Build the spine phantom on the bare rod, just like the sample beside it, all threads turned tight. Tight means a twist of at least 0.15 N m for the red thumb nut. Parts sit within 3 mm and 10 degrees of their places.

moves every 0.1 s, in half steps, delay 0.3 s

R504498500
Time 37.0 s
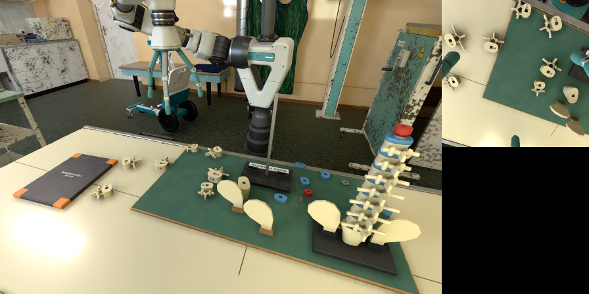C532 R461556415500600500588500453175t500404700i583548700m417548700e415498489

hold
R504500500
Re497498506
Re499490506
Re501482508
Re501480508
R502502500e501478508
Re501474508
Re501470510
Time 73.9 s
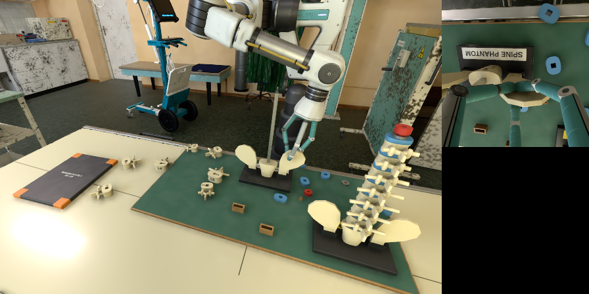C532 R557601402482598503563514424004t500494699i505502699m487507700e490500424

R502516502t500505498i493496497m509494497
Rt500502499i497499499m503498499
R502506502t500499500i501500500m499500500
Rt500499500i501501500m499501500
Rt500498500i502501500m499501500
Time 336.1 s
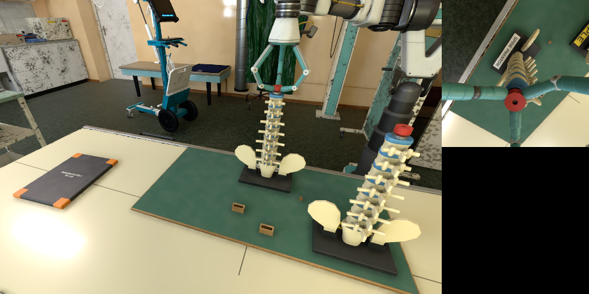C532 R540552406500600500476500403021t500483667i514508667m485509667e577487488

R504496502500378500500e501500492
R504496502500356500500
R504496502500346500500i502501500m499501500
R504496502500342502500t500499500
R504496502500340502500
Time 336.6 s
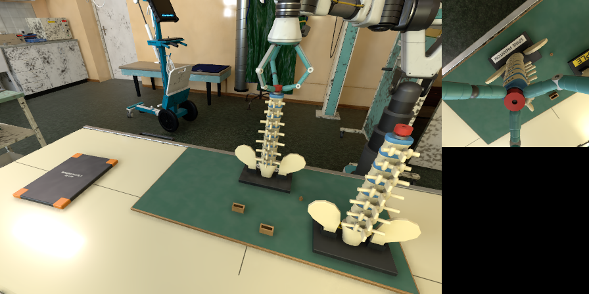C532 R540552406500600500527500404026t500480667i517509667m483510667e577487488

R504496500500340502500
R504496502500340500500
R504496500500342500500t500500501e503498494
R502496502500342500500
R502496500500342502500i500501500
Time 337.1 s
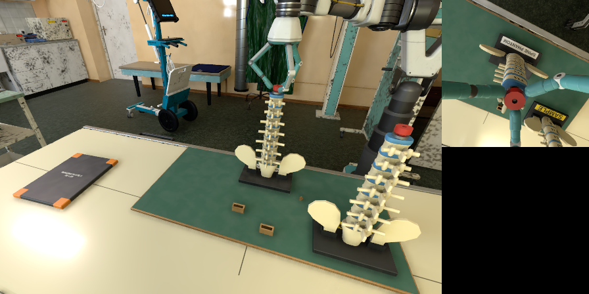C532 R540552406500600500598500479029t500479667i518510667m482510668e577487488

R504496502500340502500t500499500
R504498502500340500500
R504498502500340500500
R504498502500340500500
R504496500500340500500
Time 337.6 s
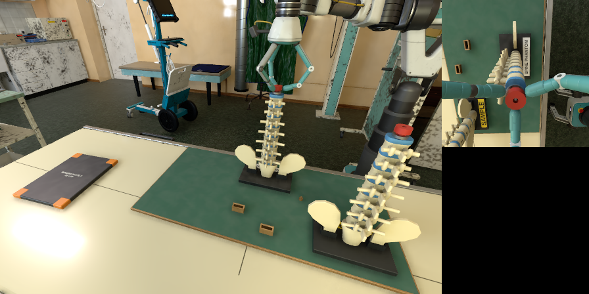C532 R540552406500600500563500578029t500479668i518511667m482510668e577487488

R504496502500340500500
R504496502500342500500e502500496
R504496502500342500500
R504496500500342500500
R504496500500340500500
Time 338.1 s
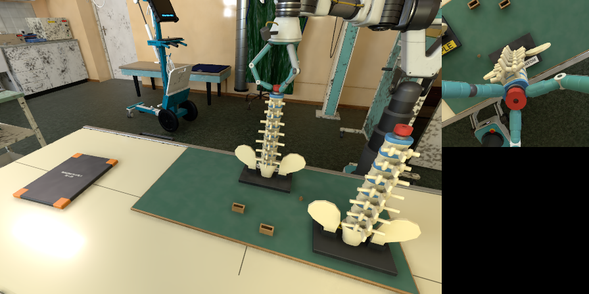C532 R540552406500600500458500591029t500478668i518511667m482510668e577488488

R504496500500340500500
R504496502500340500500
R504496502500346500500
R504498502500372500500
R502498502500404500500t500503500i498498500m502499500
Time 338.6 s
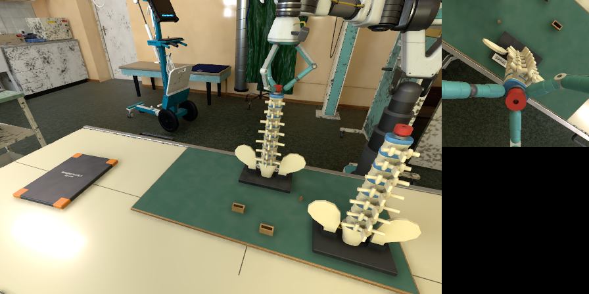C532 R540552406500600500400500504029t500478668i518511667m482510668e577488488

R502498502500440500500t500505500i496497500m504497500
Rt500505500
R504496502500506500500t500505500i496498500m504497500e501496490
R504496500500542500500t500502499i498499499m502499499e503494494
R504496500500586500500t500504497i494497497m506497497
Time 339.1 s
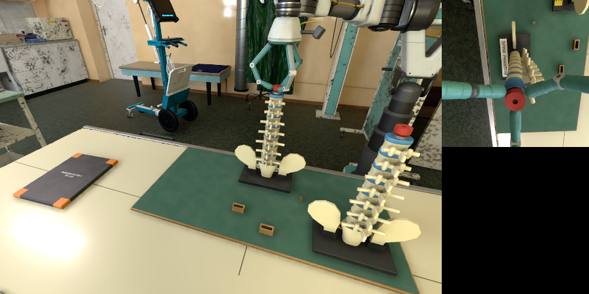C532 R540552406500600500424500434023t500482668i516509667m484509668e577488488

R504498500500622500500t500507495i491495494m509495494
R504498500500646500500t500508495i490495494m510494494
R504496500500656500500
R504496500500658500500m509494495
R504496502500660500500
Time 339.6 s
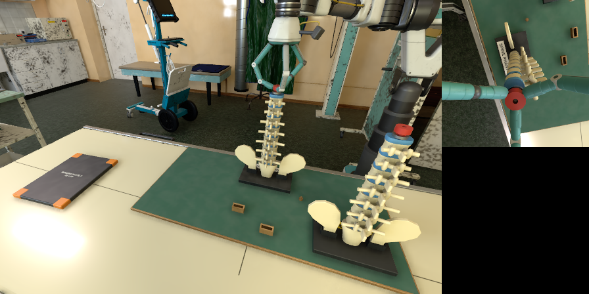C532 R540552406500600500404500474020t500484667i515508667m486509667e577487487

R504496502500660500500
R504496502500660502500e500500496
R504496502500660502500
R504496502500660502500
R504496502500660500500
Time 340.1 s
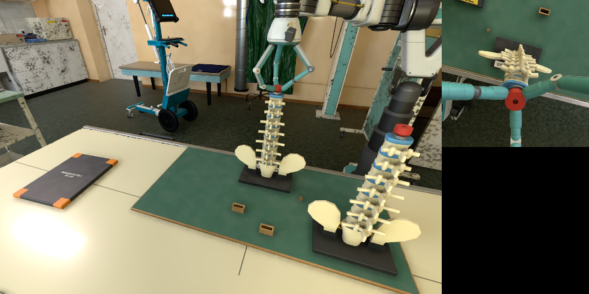C532 R540552406501600500433500574020t500484667i515508667m486509667e577488488

R506496501500660500500e503498494
R506496501500662500500
R506496501500662500500
R506496501500660500500
R504496502500660500500
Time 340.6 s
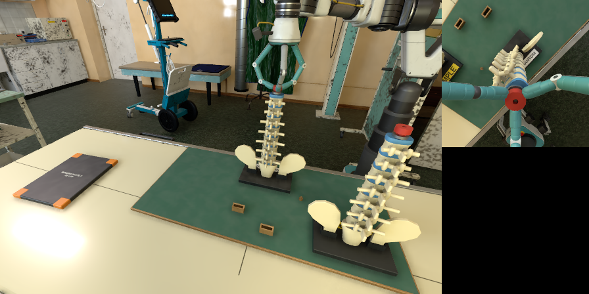C532 R540552406500600500536500593020t500484667i515508667m486509667e577487488

R504496502500660502500
R504496502500660502500
R504496500500660500500e503496494
R506496501500660500500
R504496500500660500500
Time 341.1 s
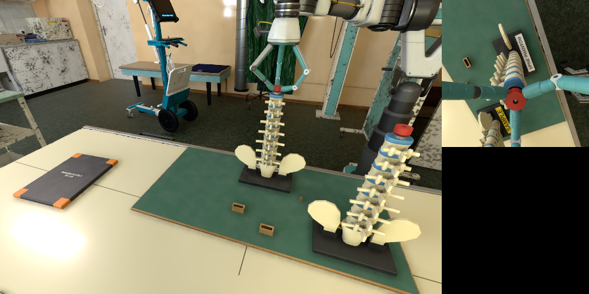C532 R540552406500600500600500509020t500484667i515508667m486509667e577487488

R506496501500660500500
R504496500500660500500
R504496500500656500500i490497495m508494495
R504496500500634500500
R504496500500604500500
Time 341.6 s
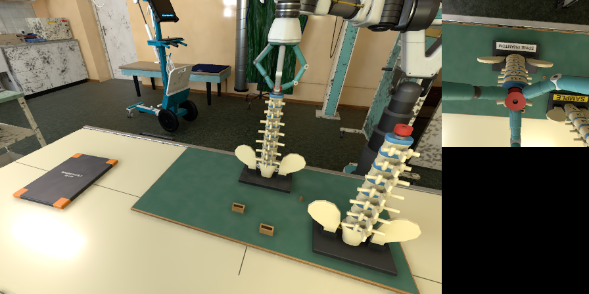C532 R540552406500600500552500415020t500484667i515508667m486508667e577487488

R504496500500564500500
hold
hold
hold
hold
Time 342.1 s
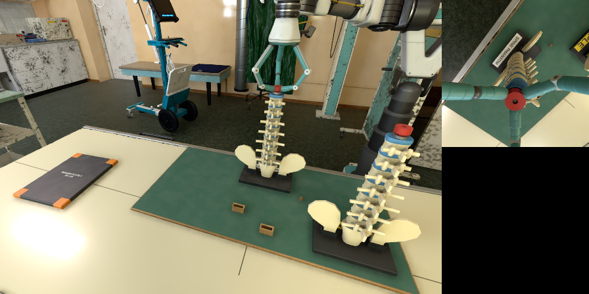C532 R540552406500600500477500403020t500484667i514508667m486508667e577487488

R504496500500498500500t500505498i493497497m507495497
R504496500500490500500t500502499i497499499m502498499
R504496502500472500500t500499500i501500500m500501500
R504496502502448500500i501501500m499501500
R504496502502410500500t500498500i502501500m499501500
